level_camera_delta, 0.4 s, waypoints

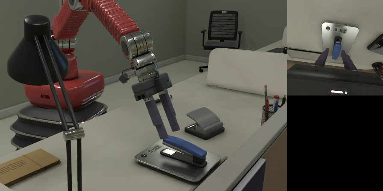R 74 400 882, 35 90 -25, 60 -1 80, 55. Camera 502, 0 31 95, 100 1 0

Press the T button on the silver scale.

R436533496512499518452
